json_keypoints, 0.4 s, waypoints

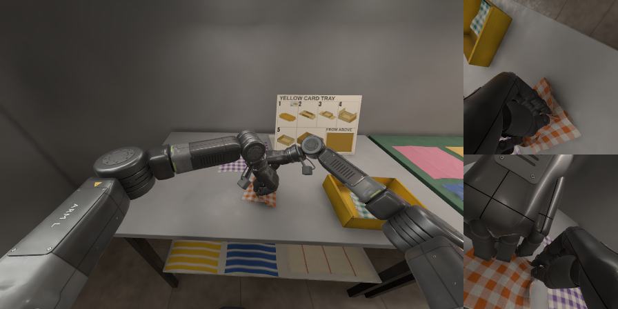R 573 -101 894, 7 29 -95, 20 93 30, 0, tips 16 41 125, 21 53 127, 2 48 124, -12 47 121, -28 49 109. L 487 -83 894, 27 23 -94, 21 93 29, 0, tips 14 -39 125, 21 -51 125, 4 -50 127, -12 -47 122, -27 -49 110. Base. Head 2 34. Camera 119 2 1356, 78 3 -62, 4 -100 0
{"right": {"points": [565.2, -135.7, 1008.9, 571.2, -109.9, 891.4, 575.2, -91.2, 897.4], "thumb": [15.9, 40.9, 125.0], "index": [21.3, 53.5, 126.6], "middle": [2.3, 47.8, 124.3], "ring": [-12.3, 47.1, 121.4], "little": [-27.7, 48.6, 109.3]}, "left": {"points": [455.1, -110.7, 1006.0, 489.1, -73.3, 896.7, 484.9, -92.0, 890.8], "thumb": [13.6, -39.3, 124.6], "index": [21.3, -51.0, 125.5], "middle": [4.4, -49.6, 126.8], "ring": [-12.2, -46.8, 122.0], "little": [-27.2, -48.7, 109.5]}, "base": [0.0, 0.0, 0.000], "head": [0.036, 0.594]}

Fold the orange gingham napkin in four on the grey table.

{"right": {"points": [565.5, -135.2, 998.5, 571.7, -107.8, 881.4, 575.7, -89.2, 887.7], "thumb": [20.3, 79.2, 103.7], "index": [18.7, 27.2, 114.2], "middle": [4.6, 40.0, 119.8], "ring": [-12.3, 47.2, 121.4], "little": [-27.7, 48.5, 109.3]}, "left": {"points": [455.5, -110.7, 995.1, 489.7, -71.3, 886.6, 485.6, -89.9, 880.3], "thumb": [20.0, -77.7, 103.4], "index": [18.6, -31.2, 115.7], "middle": [5.1, -36.2, 119.5], "ring": [-12.2, -47.5, 121.2], "little": [-27.3, -48.6, 109.5]}, "base": [0.0, -0.2, 0.000], "head": [0.034, 0.594]}
